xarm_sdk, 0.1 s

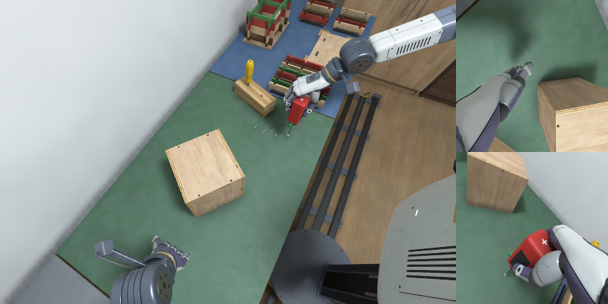R 416 -350 182, -1 10 -99, 91 40 3, 31, tips 33 25 123, 19 76 125, 3 67 125, -12 67 122, -27 69 109. L 543 156 199, 10 -88 -46, -20 -47 86, 29, tips 56 -104 74, 27 -143 97, 4 -153 102, -18 -145 97, -39 -120 88. Base. Camera 376 175 773, 26 -40 -88, -87 -49 -3
right.set_servo_cartesian([415.8, -350.3, 181.5, 178.2, -5.8, 114.1])
right.set_gripper_position(276)
right.move_thumb(33.1, 25.2, 122.9)
right.move_index(18.7, 75.6, 125.1)
right.move_middle(3.2, 67.0, 124.9)
right.move_ring(-12.3, 67.1, 121.8)
right.move_little(-27.3, 69.0, 109.4)
left.set_servo_cartesian([542.6, 155.5, 199.0, 118.2, -12.7, -0.2])
left.set_gripper_position(261)
left.move_thumb(55.7, -103.8, 74.3)
left.move_index(26.8, -143.1, 97.1)
left.move_middle(4.1, -153.4, 101.9)
left.move_ring(-17.7, -144.7, 97.2)
left.move_little(-39.2, -120.4, 88.5)
base.move(0.0, 0.0, 0.0)

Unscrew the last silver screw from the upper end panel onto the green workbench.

right.set_servo_cartesian([416.3, -333.0, 181.5, 178.2, -5.9, 114.1])
right.set_gripper_position(143)
right.move_thumb(28.8, 60.7, 108.2)
right.move_index(19.9, 53.5, 119.7)
right.move_middle(4.1, 55.5, 120.7)
right.move_ring(-12.4, 67.4, 121.8)
right.move_little(-27.3, 68.9, 109.3)
left.set_servo_cartesian([542.9, 155.5, 198.8, 118.2, -12.7, -0.2])
left.set_gripper_position(265)
left.move_index(26.8, -142.8, 96.8)
left.move_middle(4.8, -153.3, 102.1)
left.move_ring(-17.3, -144.7, 97.9)
left.move_little(-40.3, -122.9, 85.2)
base.move(0.0, 0.2, 0.0)
